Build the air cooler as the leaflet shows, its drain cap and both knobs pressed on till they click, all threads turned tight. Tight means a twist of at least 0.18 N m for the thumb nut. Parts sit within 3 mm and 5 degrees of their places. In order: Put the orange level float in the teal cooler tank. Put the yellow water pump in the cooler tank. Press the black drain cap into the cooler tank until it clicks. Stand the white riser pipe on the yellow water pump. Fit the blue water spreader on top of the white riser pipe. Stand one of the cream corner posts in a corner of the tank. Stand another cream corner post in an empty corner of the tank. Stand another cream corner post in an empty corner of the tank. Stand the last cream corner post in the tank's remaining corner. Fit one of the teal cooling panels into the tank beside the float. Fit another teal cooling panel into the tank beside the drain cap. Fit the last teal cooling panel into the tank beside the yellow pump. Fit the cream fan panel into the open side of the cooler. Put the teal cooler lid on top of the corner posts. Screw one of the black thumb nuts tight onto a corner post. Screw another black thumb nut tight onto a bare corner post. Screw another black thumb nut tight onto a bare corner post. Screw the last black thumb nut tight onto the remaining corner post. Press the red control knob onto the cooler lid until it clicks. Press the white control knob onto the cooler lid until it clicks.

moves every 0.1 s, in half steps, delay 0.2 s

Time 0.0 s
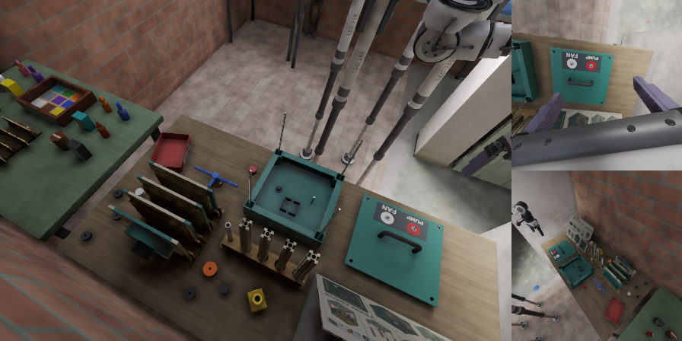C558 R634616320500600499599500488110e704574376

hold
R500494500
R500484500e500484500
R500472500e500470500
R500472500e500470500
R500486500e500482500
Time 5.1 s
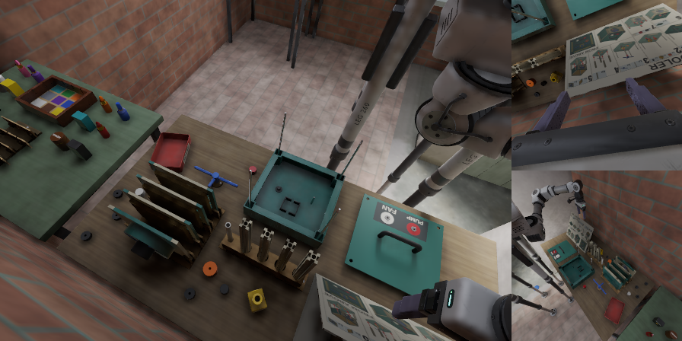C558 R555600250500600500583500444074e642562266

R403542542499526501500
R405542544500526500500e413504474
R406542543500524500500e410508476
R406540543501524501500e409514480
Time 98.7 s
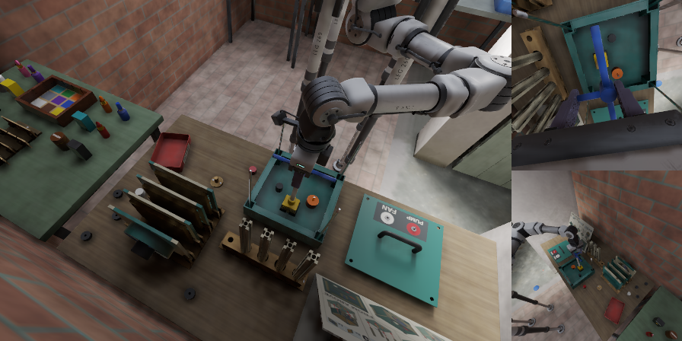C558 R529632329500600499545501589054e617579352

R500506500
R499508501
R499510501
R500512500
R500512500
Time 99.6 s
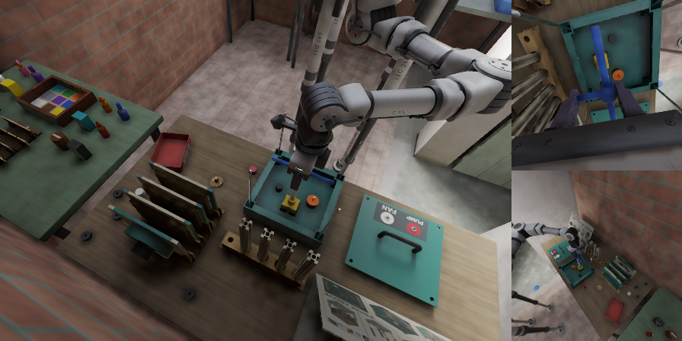C558 R529636329500600499545501589054e617581352

R500512500
R500512500
R500510500
R500508500
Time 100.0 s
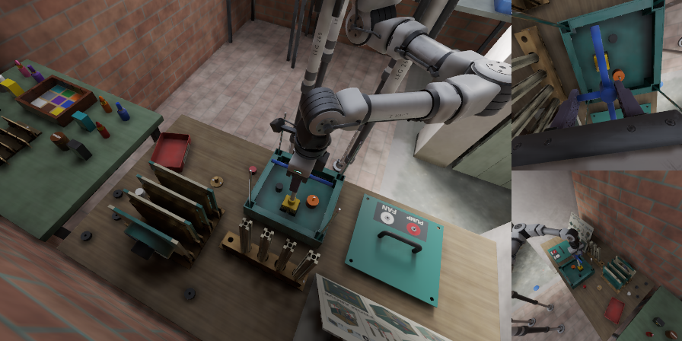C558 R529638329500600499545501589054e617582352

R500508500
R500508500
R500510500
R499514499
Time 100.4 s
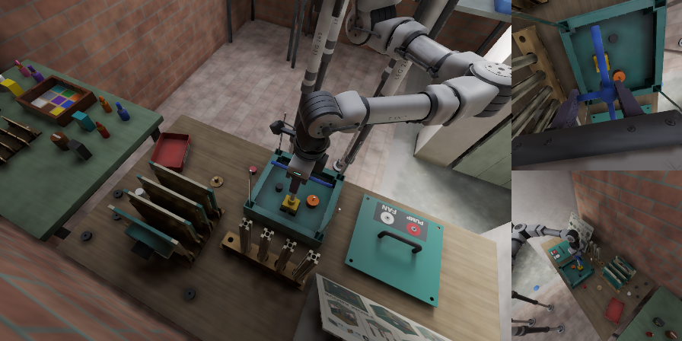C558 R529639329500600499545501589054e617583351

R499516499
R499502499
hold
R500502500
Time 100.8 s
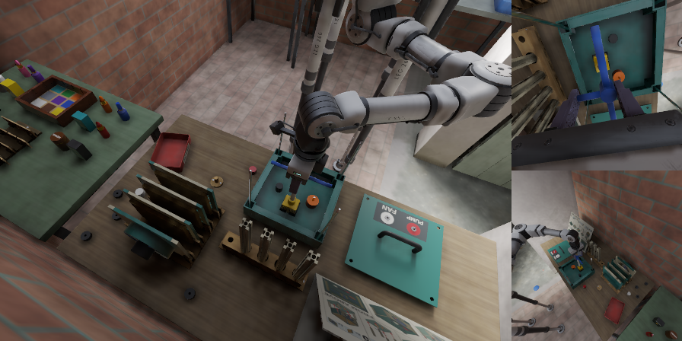C558 R529639329500600499545500589054e617583351

hold
hold
hold
R500502500500500500513
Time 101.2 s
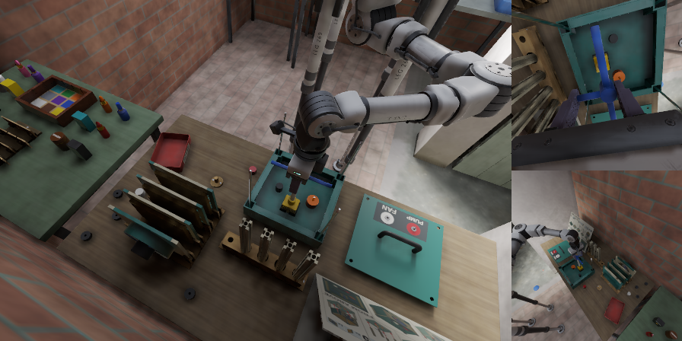C558 R529639329500600499545501589054e617583352

hold
hold
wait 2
R500484500
R500466500
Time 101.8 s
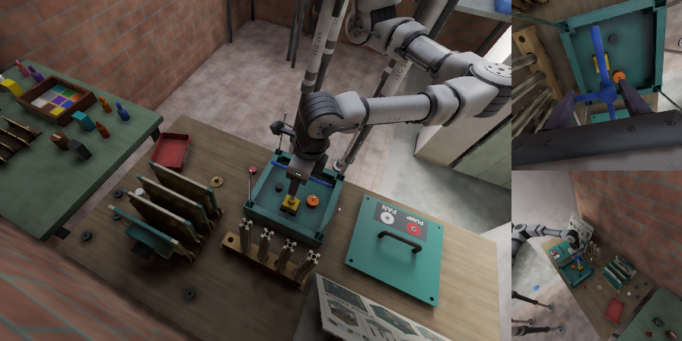C558 R529640329500600499545501589067e617583352

R499448499
R499440496500500500469
R494450481
R490468460
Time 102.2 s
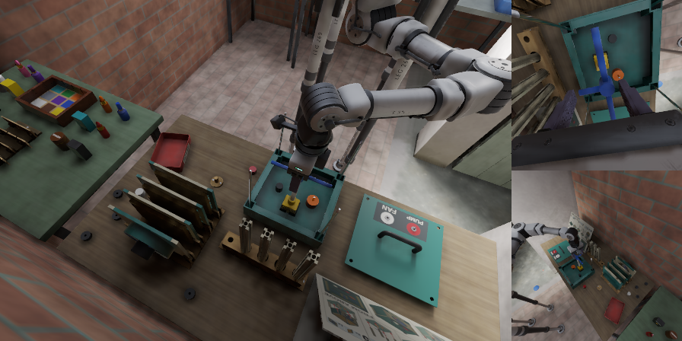C558 R529632329500600499545501589067e617578352

R484482436
R480486413
R476488400
R475488396
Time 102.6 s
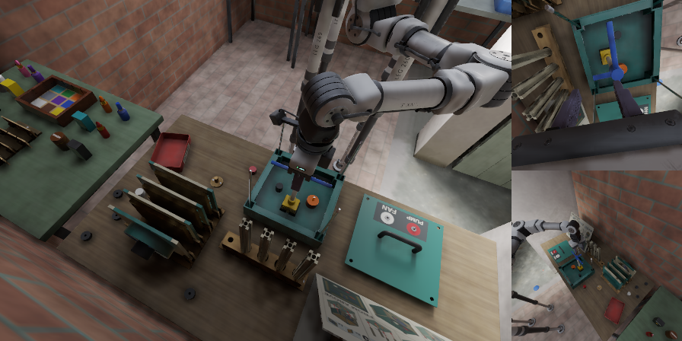C558 R527625319500600500545501589038e610576350

R475488398
R476488400499502501500
R480498416
R484512436
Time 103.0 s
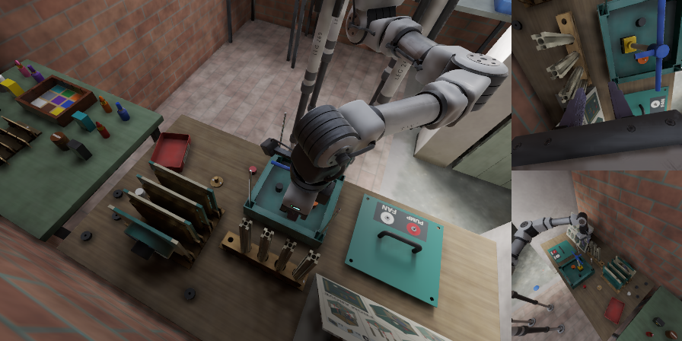C558 R522622298500600500545500589036e595576347

R490526460
R495534480
R499526493
hold
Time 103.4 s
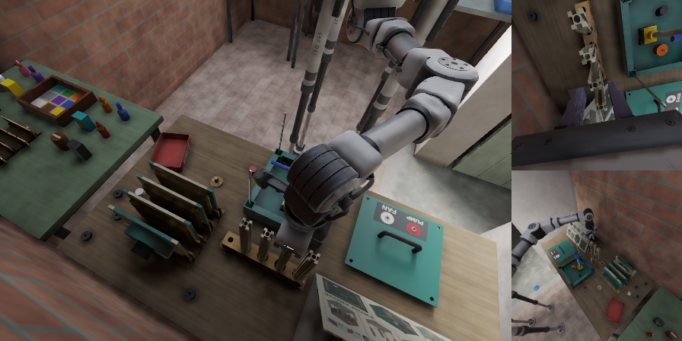C558 R519625286499600500545501589036e587578345

R500500500
hold
hold
R501510501
R503524500
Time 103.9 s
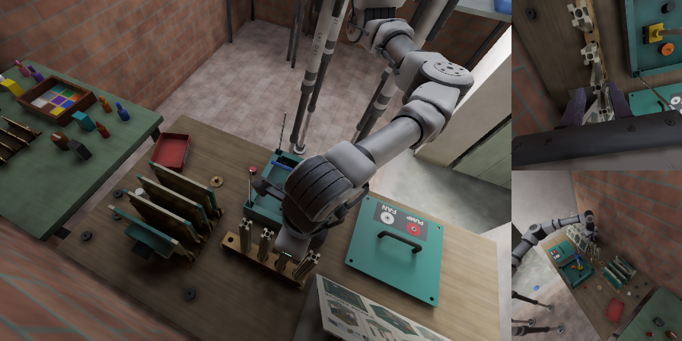C558 R519628285499600499545501589036e587579345

R503540500
R503548500
R501546501
R501534501
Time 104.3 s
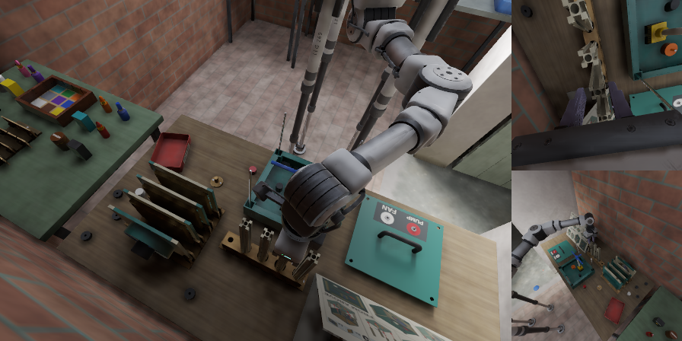C558 R519635285499600499546501589036e589583345

R500520500
R501510499500498500478
hold
hold
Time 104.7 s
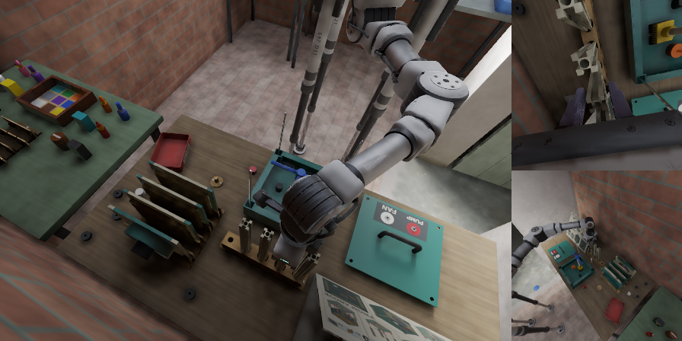C558 R520640285499600499545501589036e589585345

R500500500
hold
hold
hold
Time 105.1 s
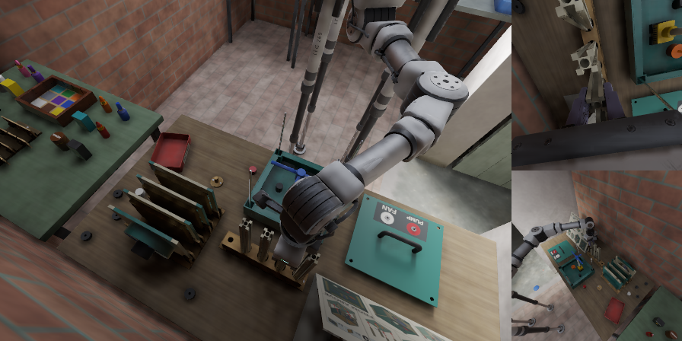C558 R520640285499600499545501589022e589585345

hold
R500482500
R500458500500500500490
R500428500
R499408501
R500396500
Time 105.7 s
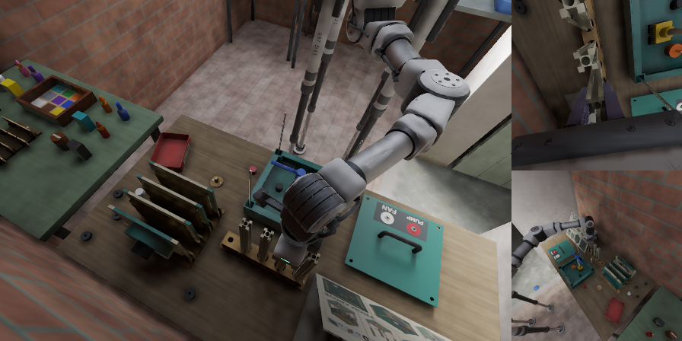C558 R520635285499600499545501589022e589581345

R503392503
R512392508
R522394515
R540404526
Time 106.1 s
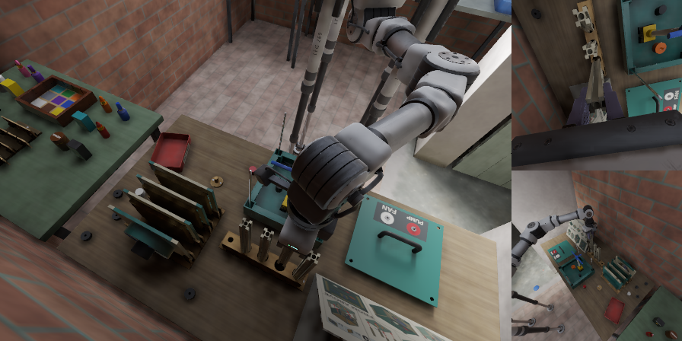C558 R520613286499600499545501589022e586570347

R554414535
R565422541
R570424544
R570428544
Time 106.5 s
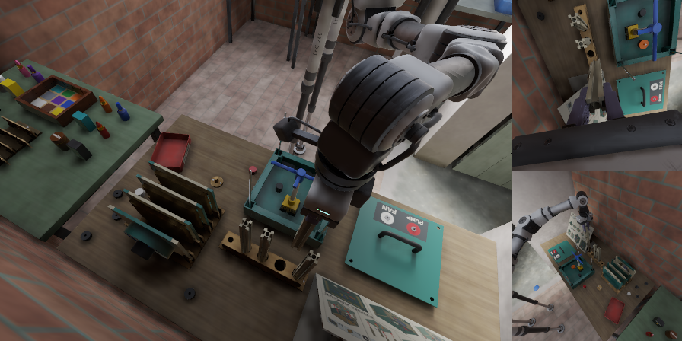C558 R529594292499600499545501589022e596561351

R566432543
R555444536
R543460529
R526486517
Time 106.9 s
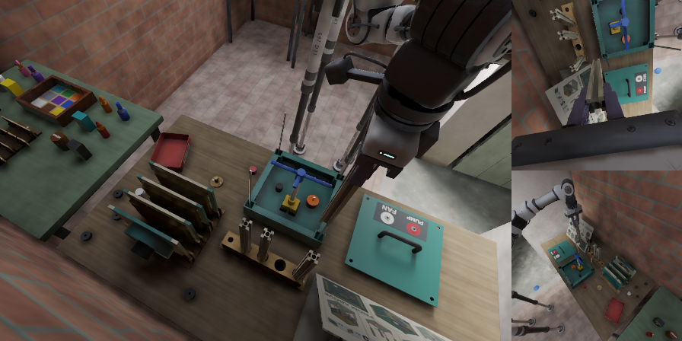C558 R543579301499600499545501589022e609554357

R515506508
R506510503
hold
hold
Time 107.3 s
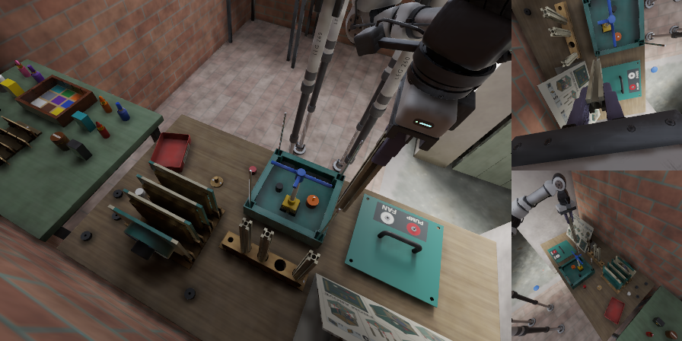C558 R548577305499600499545501589022e613554358

hold
R500504500
R500506500
R501510501
R501510501
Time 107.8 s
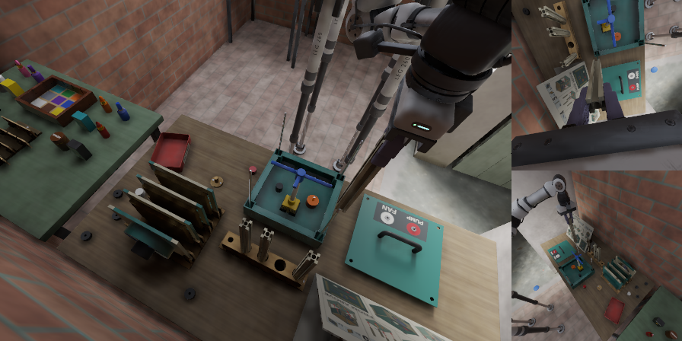C558 R548578305499600499545501589022e613554358

R500510500
R499510499
R500512500
R500510500
